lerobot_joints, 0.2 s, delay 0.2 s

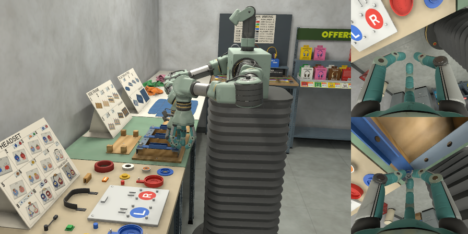R joints 72 -2 -97 99 -142 104 53, 357 103 67, 0 0 -100, -96 -29 0, 13, tips 0 -17 147, 13 6 147, -11 7 147. L joints 105 87 -110 131 -125 103 -78, 315 411 187, 0 0 -100, 0 -100 0, 21, tips 0 19 146, 16 -9 147, -16 -9 147. Torso joints 433. Base. Camera 276 1729 702, 5 -96 -29, -100 -6 1
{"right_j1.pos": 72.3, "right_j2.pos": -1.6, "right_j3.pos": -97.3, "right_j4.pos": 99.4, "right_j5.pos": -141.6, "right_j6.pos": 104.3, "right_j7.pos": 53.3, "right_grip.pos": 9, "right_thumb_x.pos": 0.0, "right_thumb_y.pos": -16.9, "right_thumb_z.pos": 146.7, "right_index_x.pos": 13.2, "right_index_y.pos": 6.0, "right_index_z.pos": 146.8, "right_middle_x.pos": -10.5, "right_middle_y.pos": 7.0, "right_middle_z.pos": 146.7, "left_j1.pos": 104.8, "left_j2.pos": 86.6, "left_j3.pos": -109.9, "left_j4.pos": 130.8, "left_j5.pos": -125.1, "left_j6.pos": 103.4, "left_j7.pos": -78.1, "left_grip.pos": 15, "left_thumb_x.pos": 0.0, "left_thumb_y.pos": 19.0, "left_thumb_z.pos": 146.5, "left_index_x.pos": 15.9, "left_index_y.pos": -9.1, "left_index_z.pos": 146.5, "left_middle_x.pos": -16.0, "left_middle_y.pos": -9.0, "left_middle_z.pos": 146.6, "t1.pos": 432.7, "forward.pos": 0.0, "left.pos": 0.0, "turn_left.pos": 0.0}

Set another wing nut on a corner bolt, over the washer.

{"right_j1.pos": 64.0, "right_j2.pos": -1.7, "right_j3.pos": -88.2, "right_j4.pos": 98.6, "right_j5.pos": -155.5, "right_j6.pos": 118.2, "right_j7.pos": 100.6, "right_grip.pos": 0, "right_thumb_x.pos": 0.0, "right_thumb_y.pos": -12.9, "right_thumb_z.pos": 144.7, "right_index_x.pos": 8.4, "right_index_y.pos": 5.0, "right_index_z.pos": 144.9, "right_middle_x.pos": -9.4, "right_middle_y.pos": 3.8, "right_middle_z.pos": 145.6, "left_j1.pos": 104.7, "left_j2.pos": 86.6, "left_j3.pos": -109.9, "left_j4.pos": 130.8, "left_j5.pos": -125.2, "left_j6.pos": 103.2, "left_j7.pos": -78.1, "left_grip.pos": 15, "left_thumb_x.pos": 0.0, "left_thumb_y.pos": 19.4, "left_thumb_z.pos": 147.2, "left_index_x.pos": 16.3, "left_index_y.pos": -9.2, "left_index_z.pos": 146.7, "left_middle_x.pos": -16.3, "left_middle_y.pos": -9.1, "left_middle_z.pos": 146.7, "t1.pos": 433.4, "forward.pos": 0.0, "left.pos": 0.0, "turn_left.pos": 0.0}
